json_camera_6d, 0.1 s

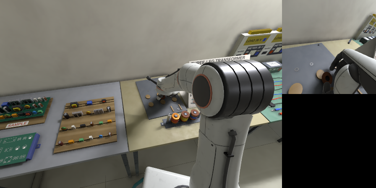R 157 12 930, -16 54 83, 68 -54 49, 28, tips 23 32 155, 23 100 156, 9 62 105, -14 56 93, -30 56 85. Base. Camera 711, 0 -68 -73
{"arm": {"position": [0.157, 0.012, 0.930], "rotation": [-0.713, -0.643, 0.280, 0.683, -0.544, 0.488], "gripper": 0.028, "thumb": [0.023, 0.032, 0.155], "index": [0.023, 0.100, 0.156], "middle": [0.009, 0.062, 0.105], "ring": [-0.014, 0.056, 0.093], "little": [-0.030, 0.056, 0.085]}, "base": [0.000, 0.000, 0.000]}

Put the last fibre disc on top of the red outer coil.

{"arm": {"position": [0.157, 0.019, 0.939], "rotation": [-0.712, -0.645, 0.278, 0.684, -0.545, 0.485], "gripper": 0.028, "thumb": [0.024, 0.032, 0.155], "index": [0.023, 0.100, 0.156], "middle": [0.009, 0.062, 0.105], "ring": [-0.015, 0.057, 0.093], "little": [-0.030, 0.056, 0.085]}, "base": [0.000, 0.000, 0.000]}
